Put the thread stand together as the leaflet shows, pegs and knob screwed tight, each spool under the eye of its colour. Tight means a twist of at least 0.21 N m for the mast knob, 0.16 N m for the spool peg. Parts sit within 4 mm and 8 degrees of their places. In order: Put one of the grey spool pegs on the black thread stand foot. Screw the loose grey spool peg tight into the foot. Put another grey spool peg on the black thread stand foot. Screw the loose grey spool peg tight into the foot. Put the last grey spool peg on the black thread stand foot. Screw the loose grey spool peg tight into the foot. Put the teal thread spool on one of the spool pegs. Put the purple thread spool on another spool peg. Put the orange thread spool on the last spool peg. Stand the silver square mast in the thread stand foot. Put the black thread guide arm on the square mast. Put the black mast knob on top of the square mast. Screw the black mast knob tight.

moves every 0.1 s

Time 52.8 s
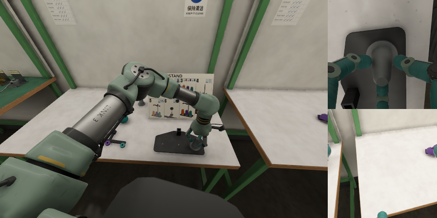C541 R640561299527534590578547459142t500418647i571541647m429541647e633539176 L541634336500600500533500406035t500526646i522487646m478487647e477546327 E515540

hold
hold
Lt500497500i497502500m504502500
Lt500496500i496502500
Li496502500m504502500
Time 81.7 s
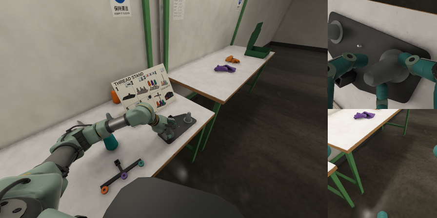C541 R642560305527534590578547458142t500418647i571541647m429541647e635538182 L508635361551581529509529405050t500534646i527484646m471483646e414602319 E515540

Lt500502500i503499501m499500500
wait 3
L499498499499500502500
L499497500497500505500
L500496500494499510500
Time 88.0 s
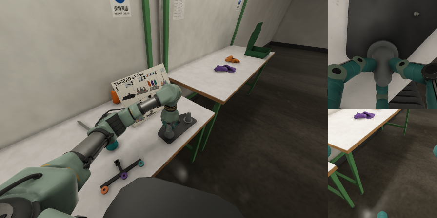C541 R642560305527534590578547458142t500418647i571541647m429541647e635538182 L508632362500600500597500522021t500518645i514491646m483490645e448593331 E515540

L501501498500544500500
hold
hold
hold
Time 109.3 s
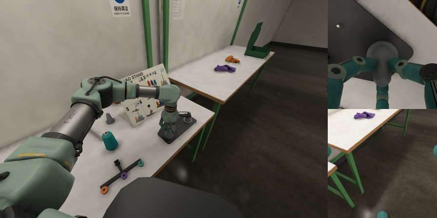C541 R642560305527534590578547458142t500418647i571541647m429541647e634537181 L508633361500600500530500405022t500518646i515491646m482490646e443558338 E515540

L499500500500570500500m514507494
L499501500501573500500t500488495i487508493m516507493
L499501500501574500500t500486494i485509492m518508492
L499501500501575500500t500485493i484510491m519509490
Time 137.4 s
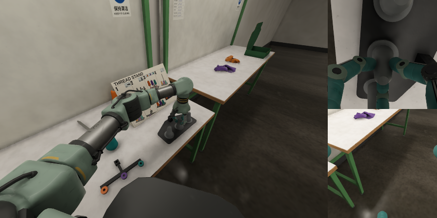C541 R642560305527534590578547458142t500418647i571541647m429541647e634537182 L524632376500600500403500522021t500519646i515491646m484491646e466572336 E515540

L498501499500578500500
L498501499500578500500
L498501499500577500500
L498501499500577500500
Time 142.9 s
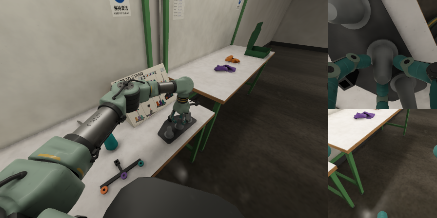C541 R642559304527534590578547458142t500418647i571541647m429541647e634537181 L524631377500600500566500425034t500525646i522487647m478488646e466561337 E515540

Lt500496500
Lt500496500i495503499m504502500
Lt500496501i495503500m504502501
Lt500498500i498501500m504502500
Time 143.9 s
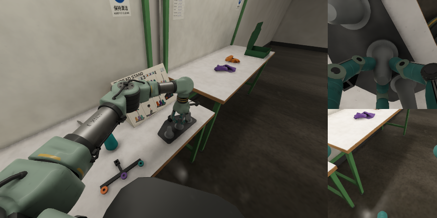C541 R642559304527534590578547458142t500418647i571541647m429541647e634537181 L524632377500600500565500424022t500519646i516491646m484491646e467561337 E515540

L499499499500543500500
L498500499500561499500
L498500499500570499500
L498501499500574499500
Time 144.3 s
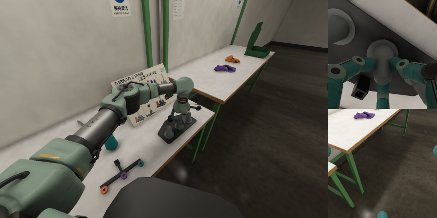C541 R642559304527534590578547458142t500418647i571541647m429541647e634537181 L524632377500600500519500402021t500519646i516490646m483491646e466564337 E515540

L498501499500575500500t500490495i487509493m514506493
L498501499500575500500
L498501499500575500500t500489495i486510492m516507492
L498501499500575500500t500487494i484511491m517508491
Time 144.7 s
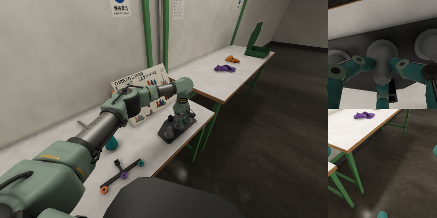C541 R642559305527534590578547458142t500418647i571541647m429541647e634537182 L524632377500600500444500417021t500519646i516491646m484491646e466568336 E515540

L498501499500575500500t500486494i483511490m518508490
L498501499500575500500e502509497
L498501499500575500500
L499501499500575500500
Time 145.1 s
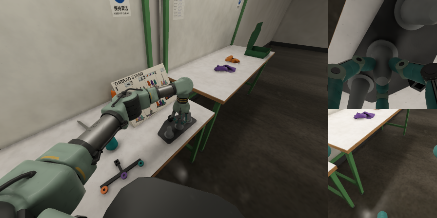C541 R642559305527534590578547458142t500418647i571541647m429541647e634537182 L524632377500600500402500483021t500518646i516491646m484491646e466571336 E515540

L499501499500575500500
L499501499500575500500
L499501499500575500500
L499501499500575500500
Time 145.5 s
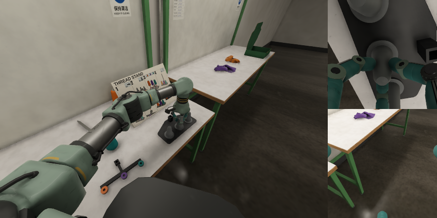C541 R642559305527534590578547458142t500418647i571541647m429541647e634537182 L524632377500600500419500558021t500518646i516491646m484491646e467573335 E515540

L498501499500575500500
L498501499500575500500
L499501499500575500500
L499501499500575500500
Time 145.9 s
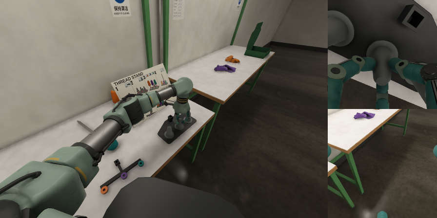C541 R642559305527534590578547458142t500418647i571541647m429541647e634537182 L524632377500600500484500599021t500518646i516490646m484491646e467576335 E515540

L499501499500575500500
L499501499500575500500
L498501499500575500500
L498501499500575500500
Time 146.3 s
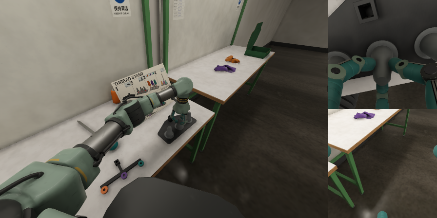C541 R642559305527534590578547458142t500418647i571541647m429541647e634537182 L524632377500600500560500580021t500518646i516490646m484491646e468579334 E515540

L498501499500571500500
L498501499500553500500
hold
L498501499500514500500
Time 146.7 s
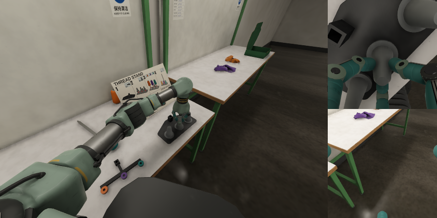C541 R646561306527534590578547459142t500418647i571541647m429541647e640539183 L528633378500600500595500531021t500518646i516490646m484491646e473581334 E515540

hold
hold
hold
L498500499500499500500t500490495i487509493m514506493
L498499499500498500500t500497499i495503498m505502498
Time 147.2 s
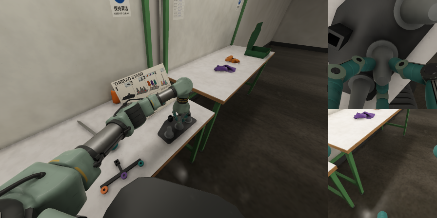C541 R646561306527534590578547459142t500418647i571541647m429541647e640539183 L528633378500600500597500526021t500518646i516490646m484491646e473582334 E515540

L498499499500496500500t500501500i501500500m499500500
L499498499500492500500t500502500i502499500m498499500
L499498499500482500500t500503500i503498500m498498500
L499498499500470500500t500504500i503498500m497498500
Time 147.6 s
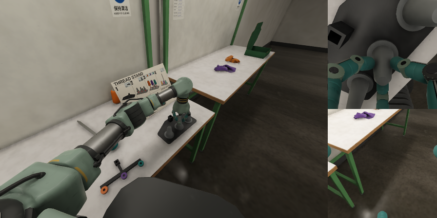C541 R642559305527534590578547458142t500418647i571541647m429541647e634537182 L524632377500600500595500532026t500521646i518489646m481489646e468580333 E515540

L499498499500453500500e500492502
L499498498500440500500i503499500m498499500
L499498499500430500500t500502500i502499500m498499500
L499498499500426500500i502499500
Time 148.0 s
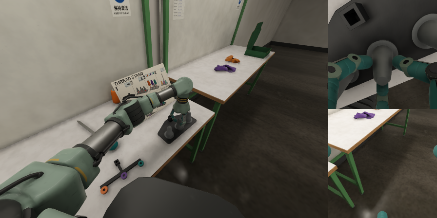C541 R642559304527534590578547458142t500418647i571541647m429541647e634537181 L524632377500600500564500577033t500525646i521488646m479488646e468578334 E515540

L498499499500424500500
L498498499500424500500
L499498499500423500500
L499498499500423500500
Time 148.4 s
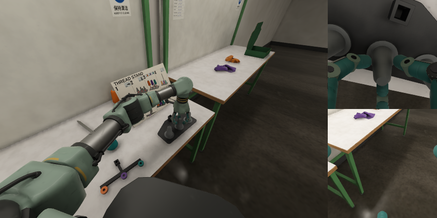C541 R642559304527534590578547458142t500418647i571541647m429541647e634537181 L524632377500600500488500599035t500526646i522487646m478487646e467576335 E515540

L499499498500423500500
L499499499500424500500
L499498499500424500500
L499498499500424500500
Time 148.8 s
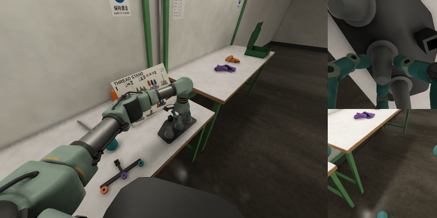C541 R642559304527534590578547458142t500418647i571541647m429541647e634537181 L524632377500600500420500560035t500526646i522487646m478487646e466573335 E515540

L498499499500423500500
L498499499500423500500
L499498499500423500500e502487501
L498498499500424500500
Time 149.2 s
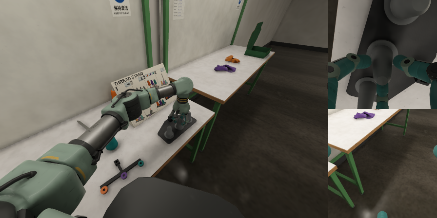C541 R642559304527534590578547458142t500418647i571541647m429541647e634537181 L524632377500600500402500483035t500526646i522487646m478487646e466571336 E515540

L498498499500424500500
L498498499500424500500
L499499499500424500500
L499498499500424500500
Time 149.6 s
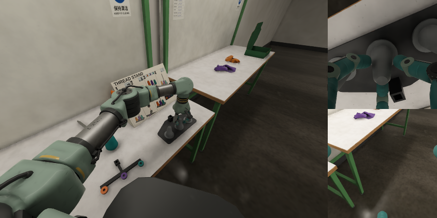C541 R642559304527534590578547458142t500418647i571541647m429541647e634537181 L524632377500600500444500417035t500526646i522487646m478487646e466567336 E515540

L499499499500423500500
L499499499500423500500
L499498499501423500500
L499498499501427500500
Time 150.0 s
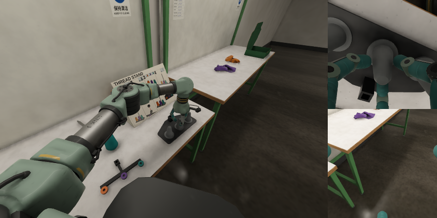C541 R642559304527534590578547458142t500418647i571541647m429541647e634537181 L524632377500600500523500403035t500526646i522487646m478487646e466564337 E515540

L498498499500446500500
hold
L498499499
hold
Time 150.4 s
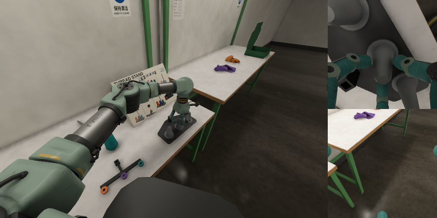C541 R642559304527534590578547458142t500418647i571541647m429541647e634537181 L524632377500600500564500423035t500526646i522487646m478487646e466562337 E515540

hold
hold
Lt500497500i497502500m503501500
Lt500496500i496502500m503502500
Lt500496500i496502500m503502500
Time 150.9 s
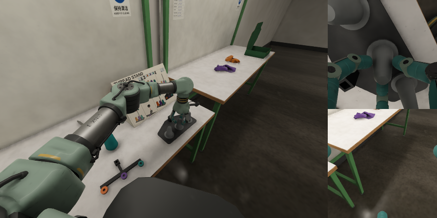C541 R642559304527534590578547458142t500418647i571541647m429541647e634537181 L524632377500600500564500423031t500523646i520488646m480488646e466562337 E515540

Lt500496500i496502500m503502500
Lt500496500i496502500m503502500
Lt500498500i496502500m503502500
Lt500501500i501500500m504502500
Lt500497499i496503498m503502499
Lt500490496i489507494m510505495
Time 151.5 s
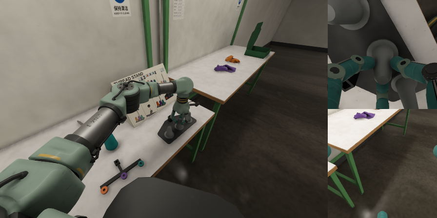C541 R642559304527534590578547458142t500418647i571541647m429541647e634537181 L524632377500600500564500423023t500520646i517490646m484491646e466562337 E515540

Lt500488495i485508493m512507493
L499499499501503500500i486508493
L499499499501522500500
L499499499500543500500
L499500499500561500500
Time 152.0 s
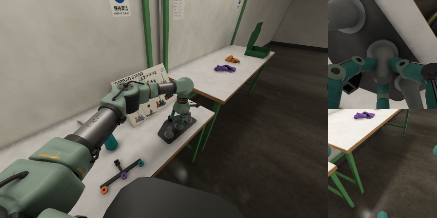C541 R642559304527534590578547458142t500418647i571541647m429541647e634537181 L524632377500600500551500414022t500519646i516490646m483492646e466563337 E515540

L498500499500570500500e503510499
L498501499500573500500
L498501499500574500500t500488495i487510493m515506493
L498501499500575500500t500489495i488510493m514506493
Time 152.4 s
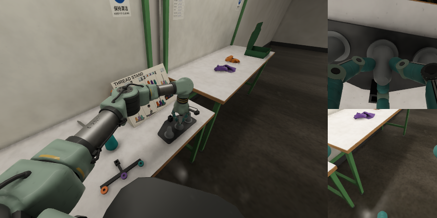C541 R642560304527534590578547458142t500418647i571541647m429541647e634537181 L524632377500600500478500402021t500519646i516490646m483492646e466566336 E515540

L498501499500575500500t500488495i486511492m516507492
L498501499500575500500t500486494i484512491m517508491
L498501499500575500500t500486493i483512489m518508490
L498501499500575500500
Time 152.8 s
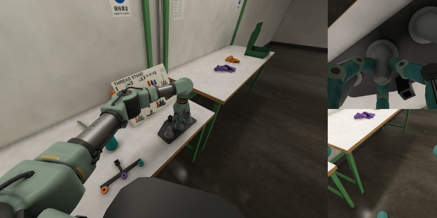C541 R642560305527534590578547458142t500418647i571541647m429541647e634538182 L524632377500600500415500447021t500518646i516490646m484491646e466569336 E515540

L499501499500575500500
L499501499500575500500
L499501499500574500500
L499501499500574500500
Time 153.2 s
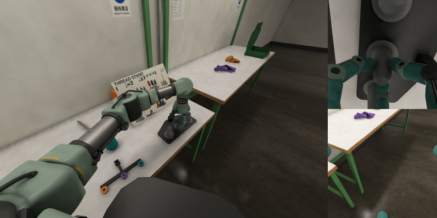C541 R642560305527534590578547458142t500418647i571541647m429541647e634538182 L524632377500600500403500523021t500518646i516490646m484491645e466573336 E515540

L499501499500575500500
L499501499500575500500
L499501499500575500500
L499501499500575500500e505505498
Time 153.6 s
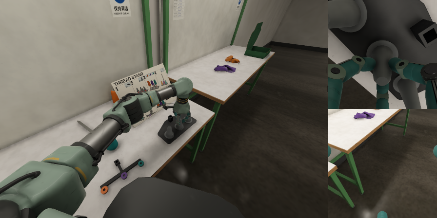C541 R642560305527534590578547458142t500418647i571541647m429541647e634538182 L524633377500600500448500586021t500518646i516490646m484491645e467575335 E515540

L499501499500575500500
L498501499500575500500
L498501499500575500500
L498501499500575500500
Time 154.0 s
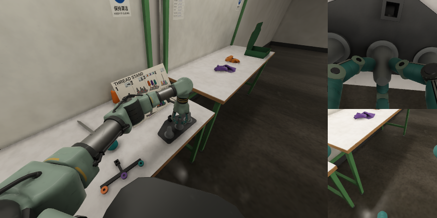C541 R642559305527534590578547458142t500418647i571541647m429541647e634537182 L524632377500600500525500597021t500518646i516490646m484491645e468577334 E515540

L499501499500575500500
L499501499500575500500
L498501499500571500500
L498501499500552500500
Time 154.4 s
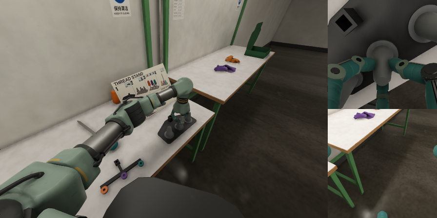C541 R642559305527534590578547458142t500418647i571541647m429541647e634537182 L524632377500600500586501551021t500518646i516490646m484491645e468579334 E515540

L498501499500531500500
Li484513490
hold
hold
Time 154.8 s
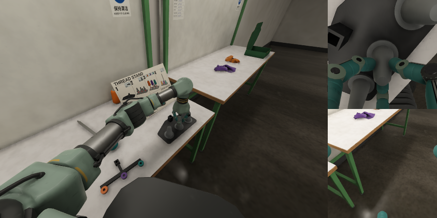C541 R646561306527534590578547459142t500418647i571541647m429541647e640539183 L528634377500600500596501527021t500518646i516490646m484491645e473581334 E515540

hold
L499500499t500489495i487510493m514506493
L499499499500498500500t500496499i496503498m505502498
L499499499500496500500t500501500i501500500m499500500
L499498499500492500500t500502500i502499500m498499500
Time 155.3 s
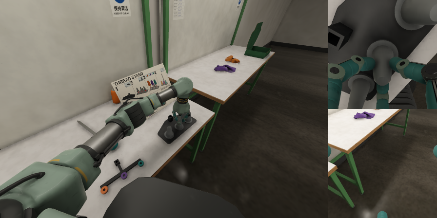C541 R642559305527534590578547458142t500418647i571541647m429541647e634537182 L524632377499600500596501527024t500520646i517490646m482490646e469580333 E515540

L498498499500482500500t500503500i502499500m498499500
L499498499500470500500t500503500i503498500m497498500
L499498499501453500500t500503500
L499498499501440500500i502499500
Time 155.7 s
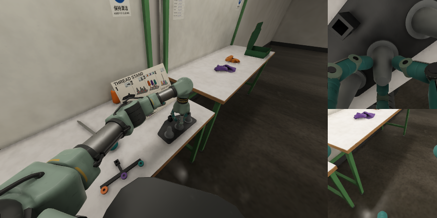C541 R642559304527534590578547458142t500418647i571541647m429541647e634537181 L524632377499600500582501557031t500524646i520488646m479489646e468579333 E515540

L499498499501430500500t500502500i502499500m499499500
L499498499500426499500m499499500
L498499499500424499500i502499500
L498499499500424500500m499499501
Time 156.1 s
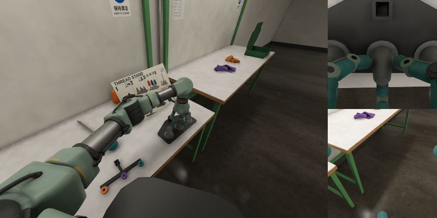C541 R642559304527534590578547458142t500418647i571541647m429541647e634537181 L524632377500600500519500598034t500525646i522487646m479488646e467577334 E515540

L499498499500424500500
L499498499500424500500t500501500e501489502
L499498498500423500500
L498499498500423500500
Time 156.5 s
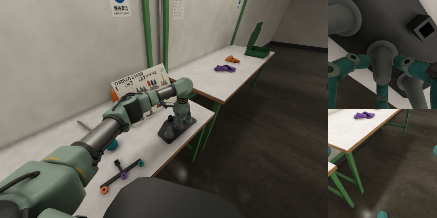C541 R642559304527534590578547458142t500418647i571541647m429541647e634537181 L524632377500600500442500581036t500526646i522487646m478487647e467575335 E515540

L499498499500423500500
L499499499500424500500
L499499499500424500500
L499498499500424500500
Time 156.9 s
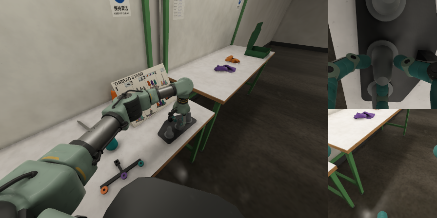C541 R642560304527534590578547458142t500418647i571541647m429541647e634537181 L524633376500600500401500514036t500526646i522487646m478487647e466572335 E515540

L498498499500424500500
L498498499500423500500
L498499499500423500500
L499498499500423500500
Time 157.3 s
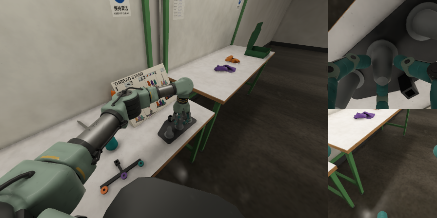C541 R642560304527534590578547458142t500418647i571541647m429541647e634537181 L524632377500600500422499437036t500526646i522487646m478487647e466569336 E515540

L498499499500424500500e502486501
L499498499500424500500
L499498499501424500500
L499498499501423500500
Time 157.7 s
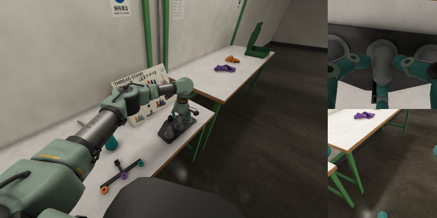C541 R642559304527534590578547458142t500418647i571541647m429541647e634537181 L524632377499600500491500400036t500526646i522487646m478487647e466565336 E515540

L499498499501424500500
L498499499500427500500
L498499499500446499500
L498499499
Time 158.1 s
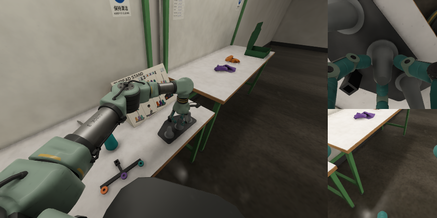C541 R642559304527534590578547458142t500418647i571541647m429541647e634537181 L524632377500600500559500419036t500526646i522487646m478487647e467562337 E515540

hold
L499498499500496500500
hold
hold
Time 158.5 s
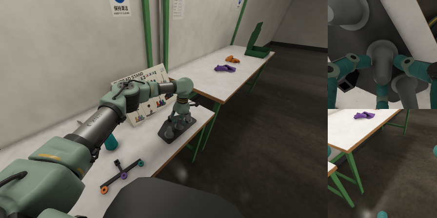C541 R642559304527534590578547458142t500418647i571541647m429541647e634537181 L524632377500600500564500423036t500526646i522487646m478487647e466561337 E515540

hold
Lt500497501i497502501m504502500
Lt500496501m505503500
Lt500495500i496503500m505503500
Lt500494500i495503500m505503500
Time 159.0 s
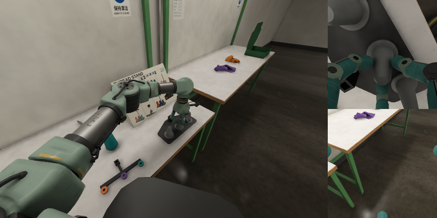C541 R642559304527534590578547458142t500418647i571541647m429541647e634537181 L524632377500600500564500423028t500522647i520489647m482489647e467561337 E515540

Lt500494500i495503500m505503500
Lt500499500i495503500m501500500
Lt500496498i495503497m506504497
Lt500490495i488507493m513508493
L499499499500503500500t500488494i486508492m515509491
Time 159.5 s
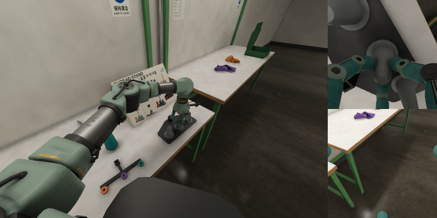C541 R642559305527534590578547458142t500418647i571541647m429541647e634537181 L524632377500600500564500423022t500519647i517490647m483491647e467561337 E515540

L499499499500522500500
L499500499500543500500
L499500499500561500500
L498500499500570499500
